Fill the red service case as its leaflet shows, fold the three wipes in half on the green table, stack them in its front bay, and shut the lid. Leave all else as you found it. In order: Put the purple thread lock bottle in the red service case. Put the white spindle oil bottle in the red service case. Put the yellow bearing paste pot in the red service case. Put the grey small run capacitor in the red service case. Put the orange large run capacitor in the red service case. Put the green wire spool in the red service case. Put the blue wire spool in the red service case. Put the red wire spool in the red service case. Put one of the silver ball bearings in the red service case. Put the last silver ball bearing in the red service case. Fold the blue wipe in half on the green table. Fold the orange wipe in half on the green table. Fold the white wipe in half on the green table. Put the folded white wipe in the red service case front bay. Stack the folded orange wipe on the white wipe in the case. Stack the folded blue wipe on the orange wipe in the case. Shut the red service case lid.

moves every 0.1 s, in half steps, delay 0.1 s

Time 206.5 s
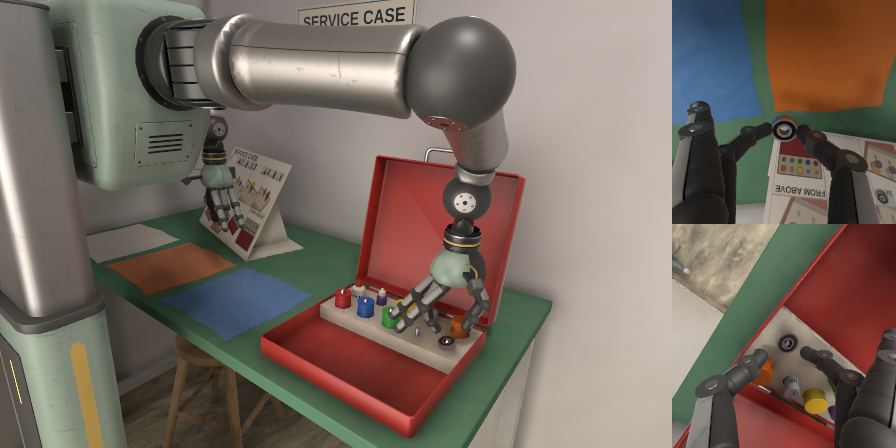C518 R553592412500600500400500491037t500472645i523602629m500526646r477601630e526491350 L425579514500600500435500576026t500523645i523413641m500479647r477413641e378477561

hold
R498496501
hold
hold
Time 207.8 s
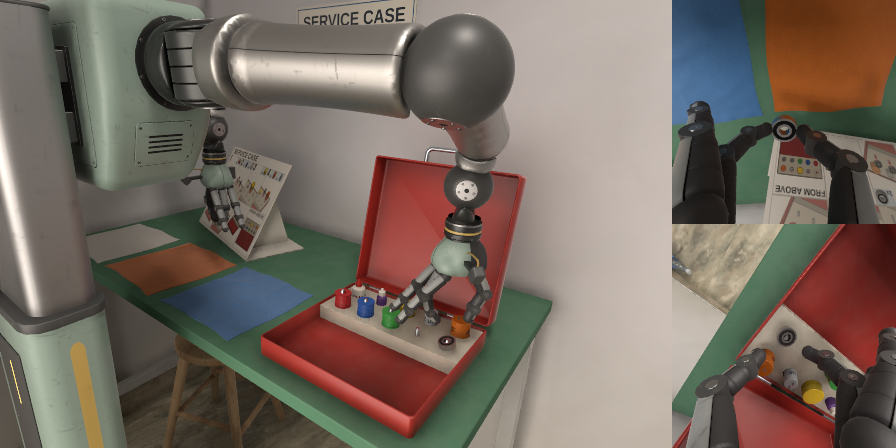C518 R553589412500600500400500491057t500462648i523597634m500537650r477594636e526491349 L425579514500600500435500576026t500523645i523413641m500479647r477413641e378477561

Rt500464497i500478512m500533497r500484509
Rt500476496i500485507m500523496r500492504
Rt500485496m500514497r500499499
Rr500503498
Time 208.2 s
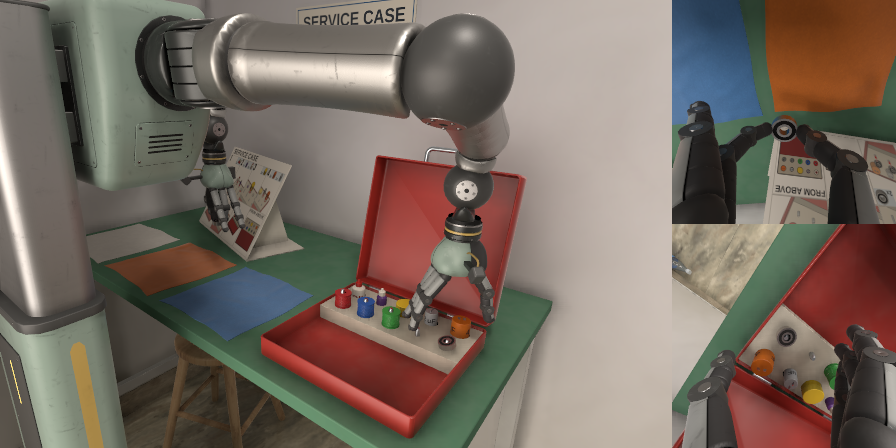C518 R553589412500600500400500491126t500428646i523575646m500571647r477574648e526491349 L425579514500600500435500576026t500523645i523413641m500479647r477413641e378477561

Rt500496499r500504497
R500498500t500501499i500496500m500497500r500498498
R504498498t500506500i500493501m500493500r500495498
R510500498t500509500i500490500m500490500r500491498
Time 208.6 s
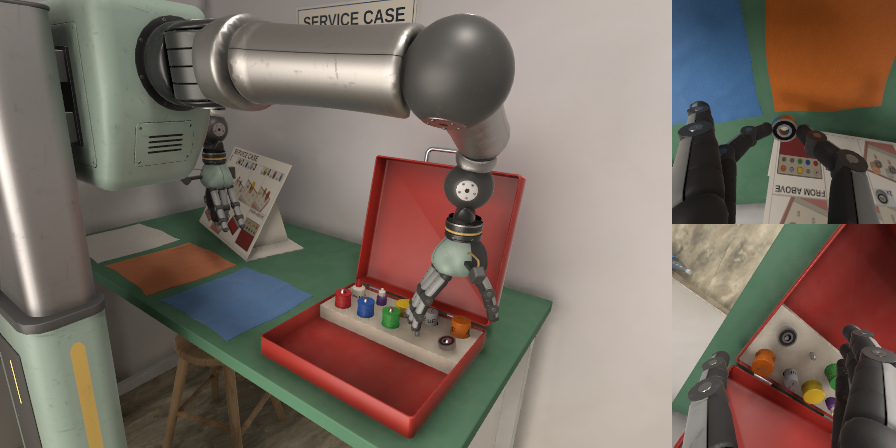C518 R554589412500600500400500491124t500428646i523570647m500570647r477569649e526491349 L425579514500600500435500576026t500523645i523413641m500479647r477413641e378477561

R519500498t500510500i500490500m500490500r500493498
R523502498t500509500i500495500m500496500r500493499
R525502497t500507499i500496500m500496500r500497499
R526502495t500499499i500497500m500497500r500497499
